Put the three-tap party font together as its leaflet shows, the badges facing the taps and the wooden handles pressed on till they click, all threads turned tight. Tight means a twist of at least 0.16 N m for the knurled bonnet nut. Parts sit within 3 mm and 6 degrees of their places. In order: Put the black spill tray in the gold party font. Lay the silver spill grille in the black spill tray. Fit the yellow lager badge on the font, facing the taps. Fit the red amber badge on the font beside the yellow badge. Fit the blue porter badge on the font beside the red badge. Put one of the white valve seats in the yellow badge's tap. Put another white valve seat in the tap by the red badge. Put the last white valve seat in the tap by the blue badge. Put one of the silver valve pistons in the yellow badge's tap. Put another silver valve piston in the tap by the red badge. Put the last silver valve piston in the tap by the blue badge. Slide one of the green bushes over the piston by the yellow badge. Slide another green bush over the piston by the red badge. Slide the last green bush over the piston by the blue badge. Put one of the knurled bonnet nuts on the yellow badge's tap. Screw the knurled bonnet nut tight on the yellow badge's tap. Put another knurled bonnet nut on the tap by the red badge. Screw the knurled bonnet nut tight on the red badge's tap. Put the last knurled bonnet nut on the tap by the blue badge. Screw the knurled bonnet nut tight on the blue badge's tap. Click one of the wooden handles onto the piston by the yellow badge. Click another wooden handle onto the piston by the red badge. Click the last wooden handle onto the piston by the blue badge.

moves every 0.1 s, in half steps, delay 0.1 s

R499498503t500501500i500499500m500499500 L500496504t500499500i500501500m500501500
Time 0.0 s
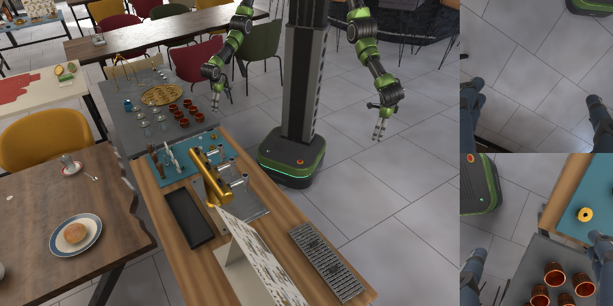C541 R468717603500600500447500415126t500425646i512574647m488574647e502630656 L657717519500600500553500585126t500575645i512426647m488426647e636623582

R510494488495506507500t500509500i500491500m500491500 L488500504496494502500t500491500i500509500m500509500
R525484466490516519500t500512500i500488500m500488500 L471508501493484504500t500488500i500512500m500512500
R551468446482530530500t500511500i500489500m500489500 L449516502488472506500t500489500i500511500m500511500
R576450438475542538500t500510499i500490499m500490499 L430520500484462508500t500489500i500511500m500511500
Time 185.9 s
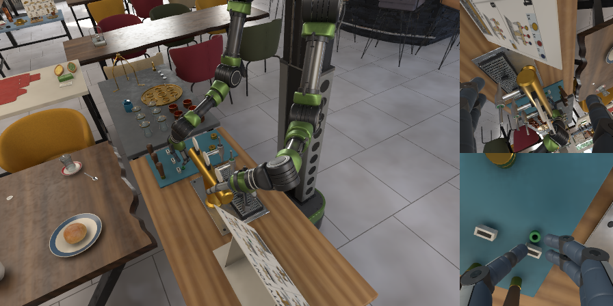C541 R416743513501600499585498447021t500480646i512518647m488519647e483658567 L484681401463584540407465489126t500575646i512426647m488426647e552653461

hold
R501498502
hold
R499504503
R497516504
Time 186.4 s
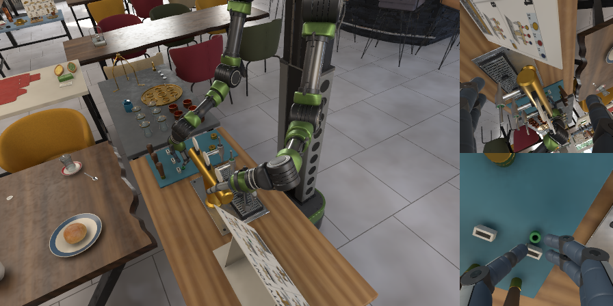C541 R416743513501600499585499447021t500480646i512518647m488519647e482658567 L484681402463584540407465489126t500575646i512426647m488426647e552653461

R496530505
R497540504
R500540504
R502532504
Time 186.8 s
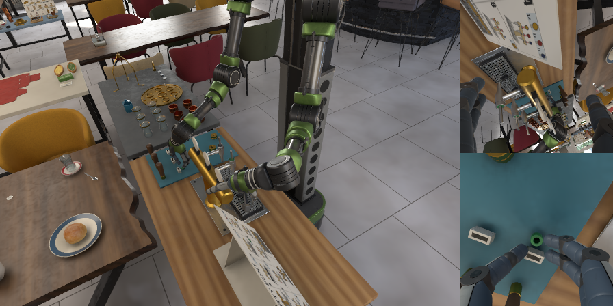C541 R415747513501600499585499447021t500480646i512518647m488519647e481657565 L484681402463584540407465489126t500575646i512426647m488426647e552653461

R501520502
hold
hold
hold
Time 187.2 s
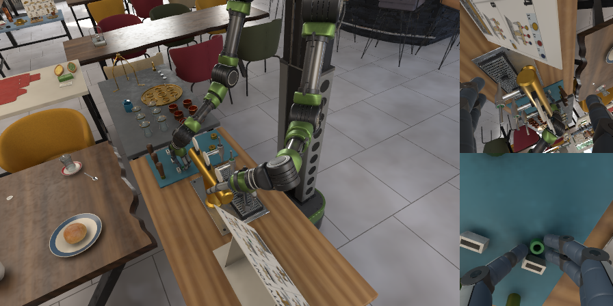C541 R415752513501600499585499447021t500480646i512518647m488519647e479656563 L484681401463584540407465489126t500575646i512426647m488426647e552653461

hold
Rt500506500i500495500m500494500
hold
Rt500506500i500495500m500494500
Rt500507500i500494500m500494500
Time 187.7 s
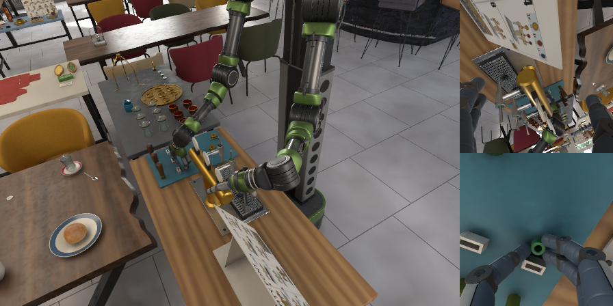C541 R415752513501600499585499447012t500485646i512515647m488514647e479656563 L484681402463584540407465489126t500575646i512426647m488426647e552653461

Rt500503499i500498499m500498499
Rt500506497i500496498m500496498
Rt500507496i500495497m500495497
Rt500508497i500494498m500494498
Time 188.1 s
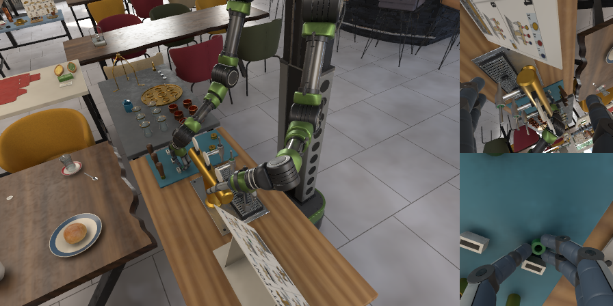C541 R415752513501600499585499447010t500486646i512514647m488513647e479656563 L484681402463584540407465489126t500575646i512426647m488426647e552653461

R501494502t500507498
R502488504
R502478504
R500472504
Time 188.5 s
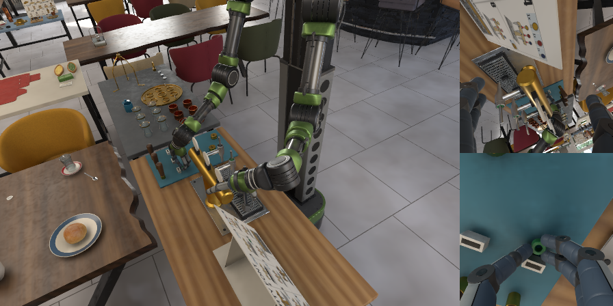C541 R415751513501600499585499447009t500487646i512514647m488513647e479656563 L484681401463584540407465489126t500575646i512426647m488426647e552653461

R499472503
hold
hold
hold
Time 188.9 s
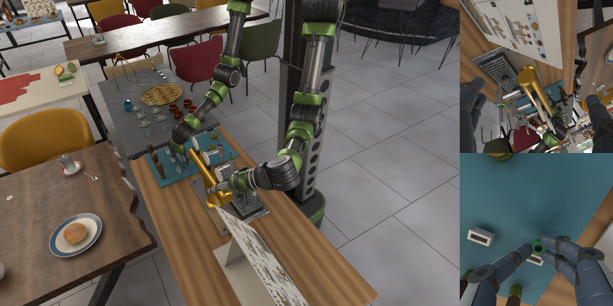C541 R415747513501600499585499447009t500487646i512514647m488513647e481657565 L484681402463584540407465489126t500575646i512426647m488426647e552653461

hold
R507466501500488500500
R514434497502476499500
R526404493502464499500
R539390489502456499500
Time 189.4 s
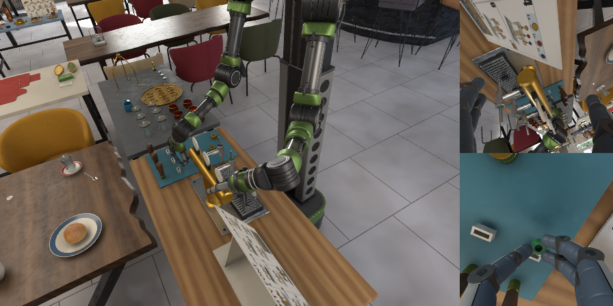C541 R416743513501600500588499452009t500487646i512514647m488513647e483658568 L484681401463584540407465489126t500575646i512426647m488426647e552653461

R552384484500452500500
R562386481500450500500
R568390478500450500500
R573394475502450499500
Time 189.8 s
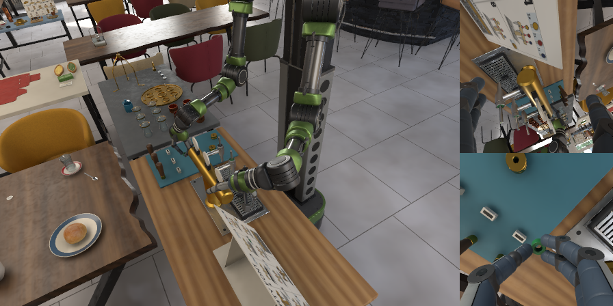C541 R424724510501600501597499476009t500487646i512514647m488513647e491662575 L484681402463584540407465489126t500575646i512426647m488426647e552653461

R579398474501450497500
R584400474501450497500
R587404472501450497500
R589408472501452497500
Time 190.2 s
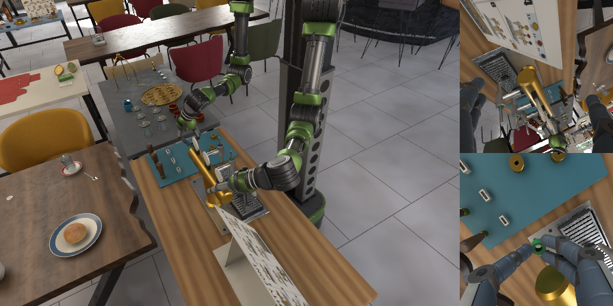C541 R436707505501600501600499505009t500487646i512514647m488513647e496663580 L484681401463584540407465489126t500575646i512426647m488426647e552653461

R592414470501452497500
R596418468501452497500
R604428466501450497500
R604442466501452497500
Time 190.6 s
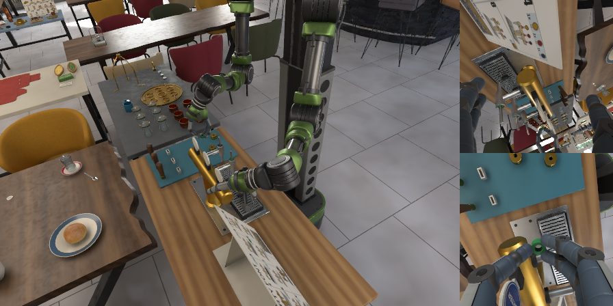C541 R452692500501600503594498533009t500487646i512514647m488513647e499663580 L484681402463584540407465489126t500575646i512426647m488426647e552653461

R587474472500464500500
R564504480499478498500
R537516489
Rt500505498m500496499
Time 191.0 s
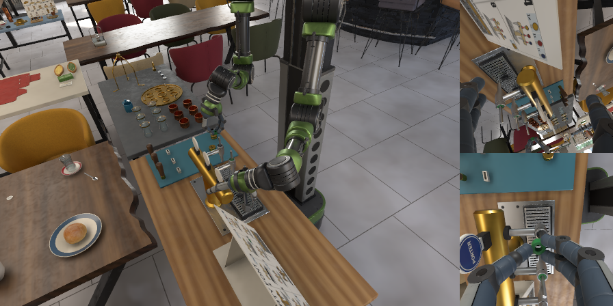C541 R467686495500600503585498553009t500487646i512514647m488513647e501663580 L484681401463584540407465489126t500575646i512426647m488426647e552653461

hold
hold
Ri500495498
hold
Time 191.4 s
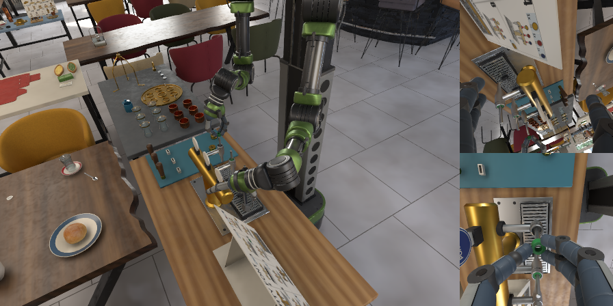C541 R469688494501600503584497554009t500486646i512514647m488513647e501663580 L484681402463584540407465489126t500575646i512426647m488426647e552653461

R499502503
R500504504499500498500m500495498
R500508504
R500510504i500494498
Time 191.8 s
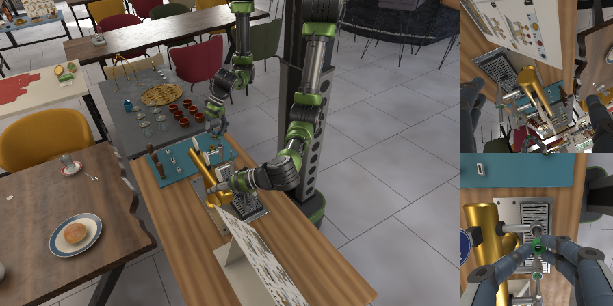C541 R469688494502600503584497554009t500486646i512514647m488513647e501663580 L484681401463584540407465489126t500575646i512426647m488426647e552653461

R499514503
R499516503
R501524502
R502538504
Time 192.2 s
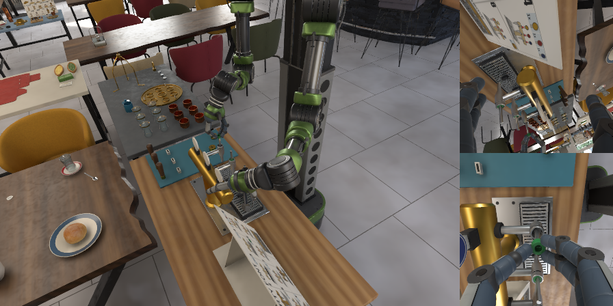C541 R469691494502600503584497554009t500486646i512514647m488512647e501663581 L484681402463584540407465489126t500575646i512426647m488426647e552653461

R502548504
R500550504
R499544503
R499534503
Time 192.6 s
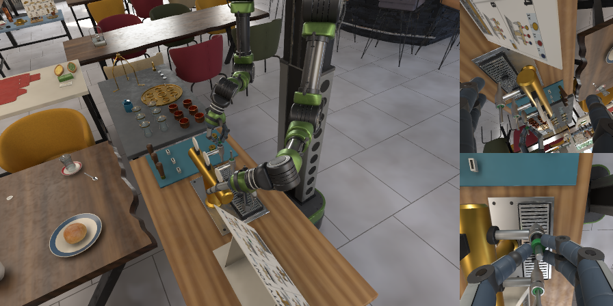C541 R469698494502600503584496554009t500486646i512514647m488512647e502664583 L484681402463584540407465489126t500575646i512426647m488426647e552653461

R501522502
hold
hold
hold
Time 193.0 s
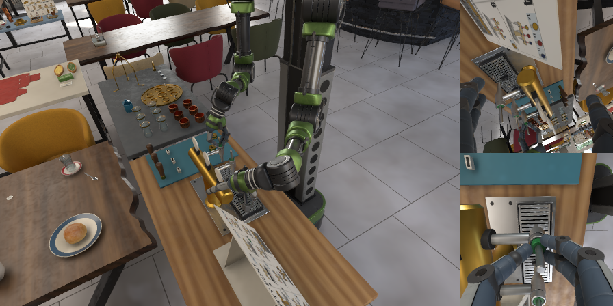C541 R469702494502600503584497554009t500486646i512514647m488512647e502664584 L484681401463584540407465489126t500575646i512426647m488426647e552653461

hold
Rt500503499i500497499m500498499
Rt500501500i500499500m500500501
Rt500499500i500502500m500502500
Rt500497500i500503500m500503500
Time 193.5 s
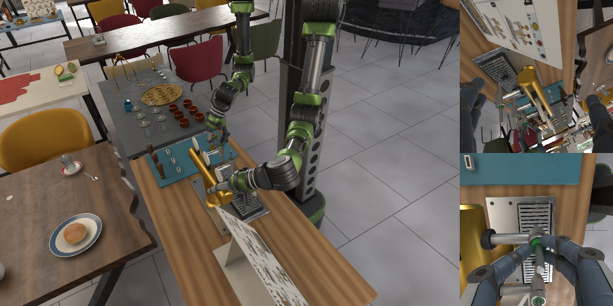C541 R469702494502600503584497554010t500486646i512514647m488513647e502664584 L484681401463584540407465489126t500575646i512426647m488426647e552653461

Rt500496500i500504500m500504500
Rt500495500i500505500m500505500
Ri500502500
Rt500498499
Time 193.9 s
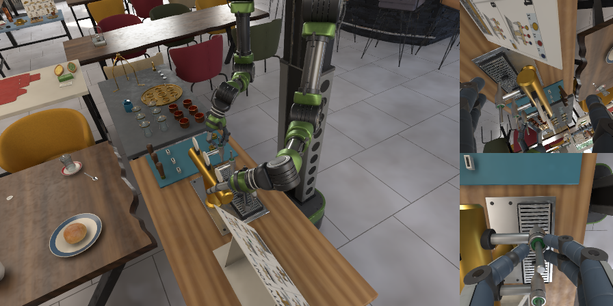C541 R469702494502600503584497554018t500482646i512518647m488517647e502664584 L484681401463584540407465489126t500575646i512426647m488426647e552653461

Rt500500499
Rm500500499
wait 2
R500476504t500492500i500508500m500508500
R498452505t500490500i500510499m500510500
R495428516500504500500t500491500m500509500
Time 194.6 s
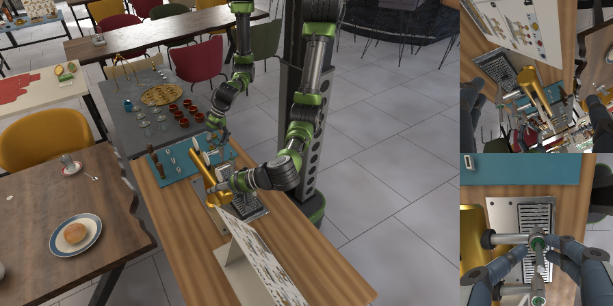C541 R469702494502600503584497554024t500479645i512520647m488520646e502664584 L484681401463584540407465489126t500575646i512426647m488426647e552653461

R491424534500508500500i500505500
R482462564500516500500
R473514591500522500500
R468556607500526500500
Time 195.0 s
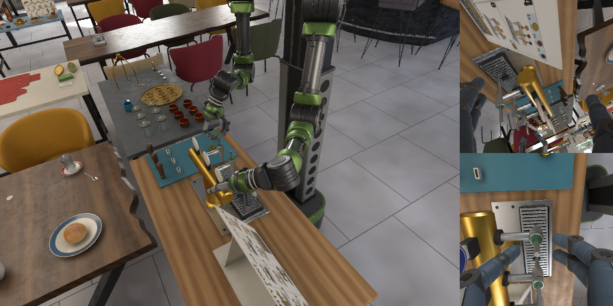C541 R467691498502600502586497551041t500470646i512529647m488529646e502664585 L484681401463584540407465489126t500575646i512426647m488426647e552653461

R468574612500526500500
R469582609500526500500
R470588606500528500500
R471592603500528500500
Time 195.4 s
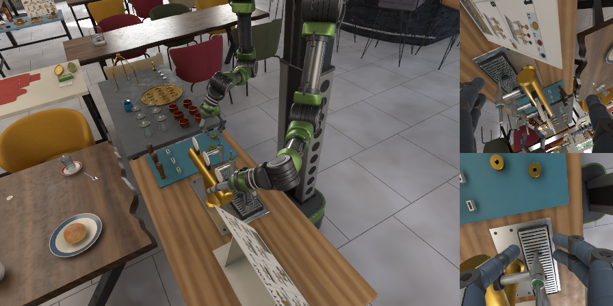C541 R462700514503600502592497539042t500470646i512529647m488529646e507664600 L484681402463584540407465489126t500575646i512426647m488426647e552653461

R471596601500528500500
R471598596501526502500
R472602594501526502500
R476608587499528503500
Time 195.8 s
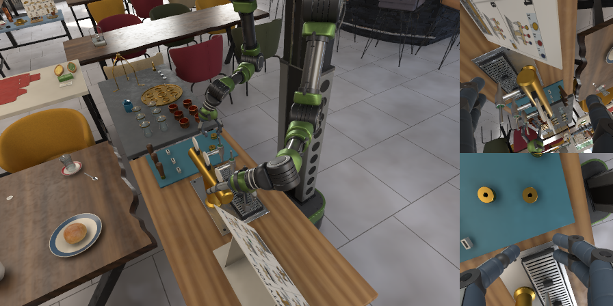C541 R456718533504600501597496522042t500470646i512529647m488529646e514662611 L484681402463584540407465489126t500575646i512426647m488426647e552653461

R478610579498526501500
R485598558498520501500
R491580539500512500500
R497550520501506502500
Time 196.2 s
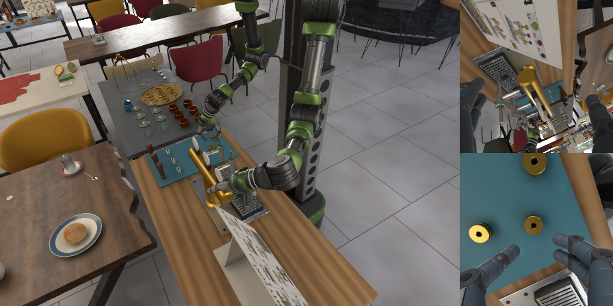C541 R452736546504600500600496507042t500470646i512529647m488529646e520660613 L484681402463584540407465489126t500575646i512426647m488426647e552653461

hold
hold
hold
hold
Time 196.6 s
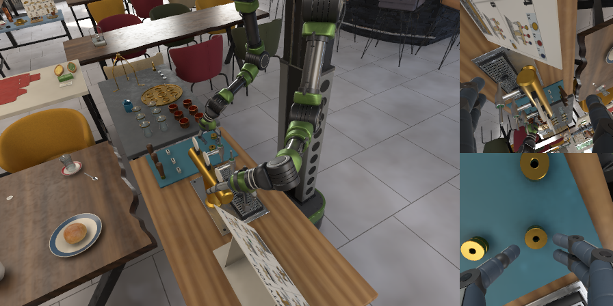C541 R452742548503600500600497505042t500470646i512529647m488529646e520661612 L484681402463584540407465489126t500575646i512426647m488426647e552653461

R499510503
R498524501
R498540501
R500550500
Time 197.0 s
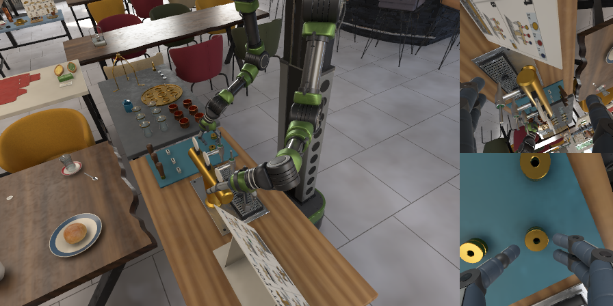C541 R452744548503600501600497505042t500470646i512529647m488529646e520661612 L484681402463584540407465489126t500575646i512426647m488426647e552653461

R501544502
R501532502
R501518502
hold
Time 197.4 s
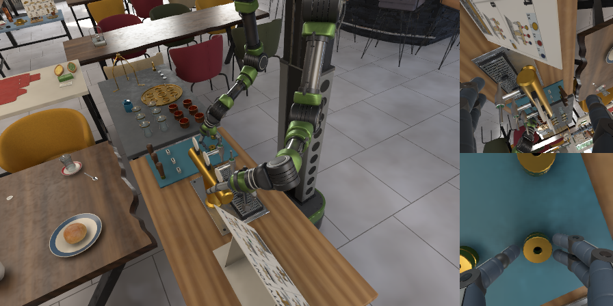C541 R451751548503600501600497505042t500470646i512529647m488529646e518661610 L484681402463584540407465489126t500575646i512426647m488426647e552653461

hold
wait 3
Rt500504500i500495500m500496500
Rt500505500
Rt500505500i500495500m500495500
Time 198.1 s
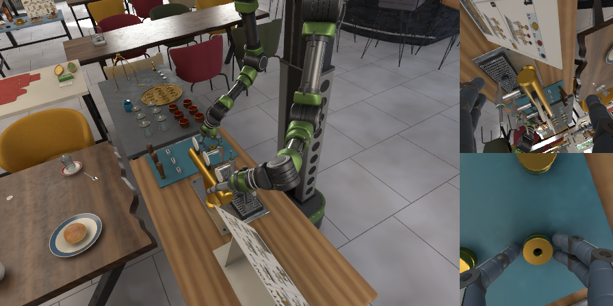C541 R451752548503600501600497505040t500471646i512528647m488528646e518662610 L484681402463584540407465489126t500575646i512426647m488426647e552653461

Rt500505500i500495500m500496500
Rt500505500i500495500m500496500
Rt500502499i500498499m500499500
Rt500508497i500493498m500494498
Rt500514495i500489496m500489497
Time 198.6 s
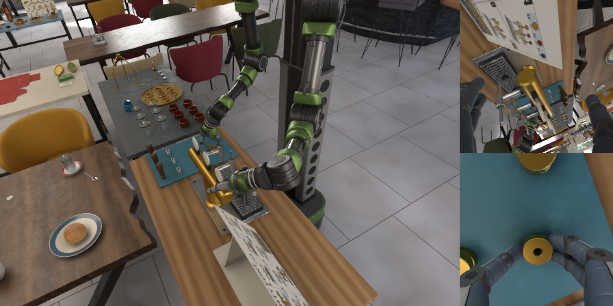C541 R452752548503600500600497505031t500475646i512524647m488524647e518662610 L484681402463584540407465489126t500575646i512426647m488426647e552653461

R501498502t500516494i500487496m500488496
R501490502i500487496
R501482502m500488497
R501474502
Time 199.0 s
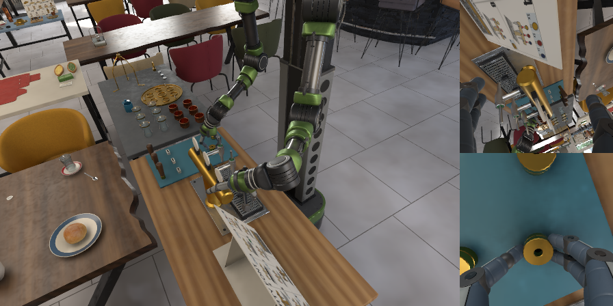C541 R451752548503600500600497505028t500477644i512523646m488523646e518662610 L484681402463584540407465489126t500575646i512426647m488426647e552653461

R502470504
R501476502
hold
hold
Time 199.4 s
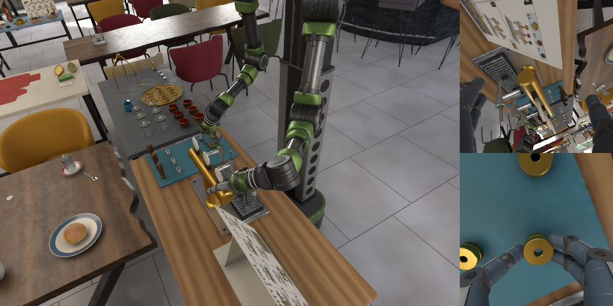C541 R452747548503600500600497505028t500478644i512523646m488523646e519661611 L484681402463584540407465489126t500575646i512426647m488426647e552653461

hold
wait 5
R501464497500492500500
R502426495500482500500
R506388486499472498500
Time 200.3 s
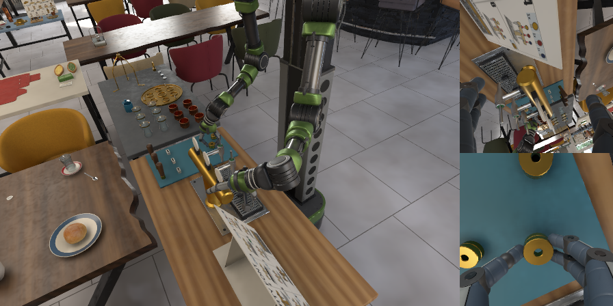C541 R452746548503600501600497506028t500478644i512523646m488523646e519661611 L484681402463584540407465489126t500575646i512426647m488426647e552653461

R512372480499468498500
R516364467499466498500
R521366453500464500500
R527372439502464499500
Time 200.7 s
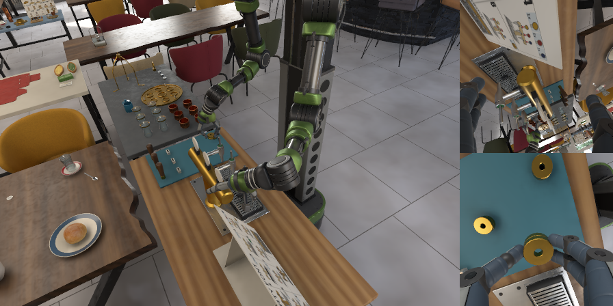C541 R453726544503600501597496522028t500478644i512523646m488523646e522660615 L484681402463584540407465489126t500575646i512426647m488426647e552653461

R532380427501464497500
R538388417501464497500
R542396408499464498500t500514496m500487496
R546406399499464498500
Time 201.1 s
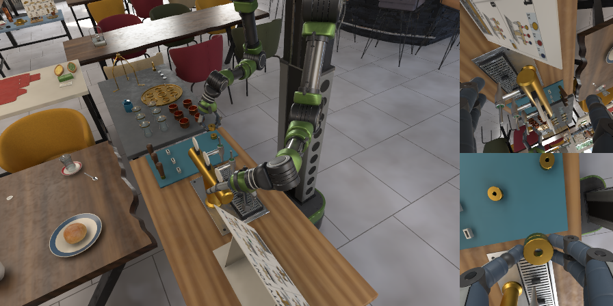C541 R457708534503600502592496540028t500478644i512523646m488523646e516661612 L484681402463584540407465489126t500575646i512426647m488426647e552653461

R549416391499464498500
R552426385501464497500
R552434380501464497500
R555444376499464498500
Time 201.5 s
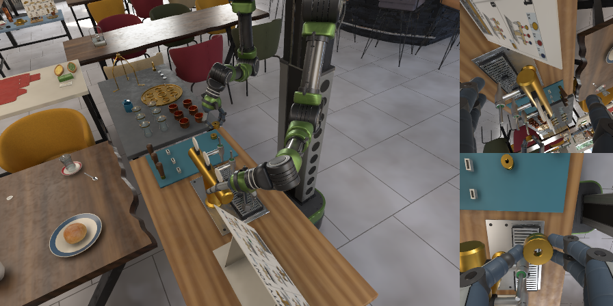C541 R466691515503600503580496560028t500477645i512523646m488523646e506664600 L484681402463584540407465489126t500575646i512426647m488426647e552653461

R554450375498464496500
R558460373498464496500
R558466373499464498500
R557474371499466498500
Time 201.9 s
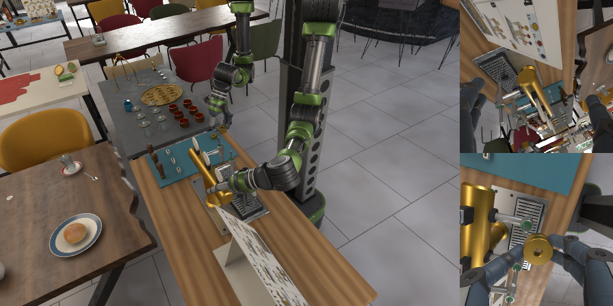C541 R475683493504600504565494576028t500477645i512523646m488523646e501663580 L484681401463584540407465489126t500575646i512426647m488426647e552653461

R558482370499466498500
R557492368499466498500
R558500370499464498500
R557514371497466499500
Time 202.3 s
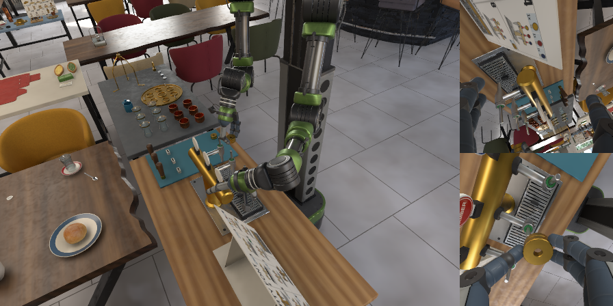C541 R484680471503600506548493587028t500477645i512523646m488523646e500659561 L484681401463584540407465489126t500575646i512426647m488426647e552653461

R554528379496468497500
R543542405496478497500
R528548438
R516536469497496499500
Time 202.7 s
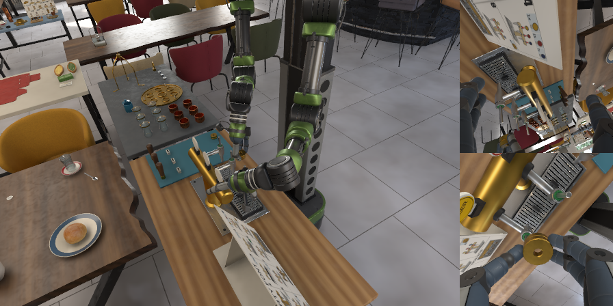C541 R493684450503600506531493595028t500477645i512523646m488523646e502652546 L484681401463584540407465489126t500575646i512426647m488426647e552653461

hold
R500506500
hold
hold
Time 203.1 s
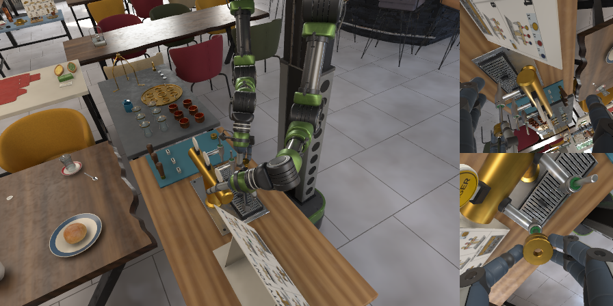C541 R495688445503600506529494595028t500477645i512523646m488523646e502650544 L484681402463584540407465489126t500575646i512426647m488426647e552653462

hold
R500508504498500501500
R500518504
R501522506
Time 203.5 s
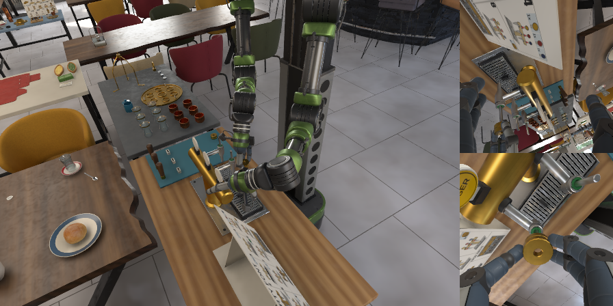C541 R495689445503600505529494595028t500477645i512523646m488523646e502651544 L484681401463584540407465489126t500575646i512426647m488426647e552653461

R502518504498500501500
R502514504
R501516502
R501528502
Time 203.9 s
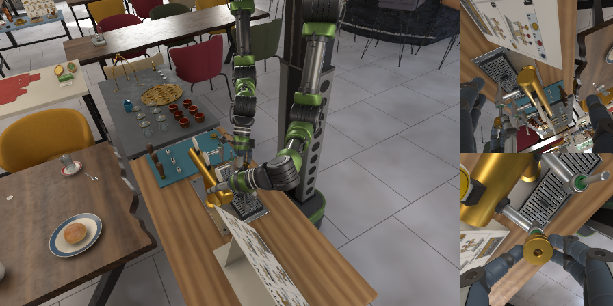C541 R495693446502600504529495595028t500477645i512523646m488523646e502651545 L484681402463584540407465489126t500575646i512426647m488426647e552653461

R499538503
R500542504
R500538504
R500530504
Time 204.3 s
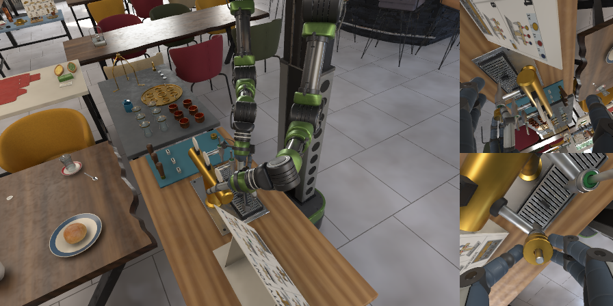C541 R495699445503600505529495595028t500477645i512523646m488523646e502652546 L484681401463584540407465489126t500575646i512426647m488426647e552653461

R502520504500504500500
R501510502500516500500
R501504502498532501500
R499500503498544501500
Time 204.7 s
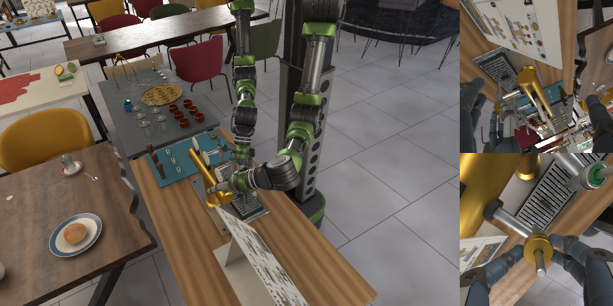C541 R495703446503600505534495594028t500477645i512523646m488523646e502652546 L484681402463584540407465489126t500575646i512426647m488426647e552653461

R499500503500548500500
R499500503500550500500
R499500503500550500500
R499500503500550500500
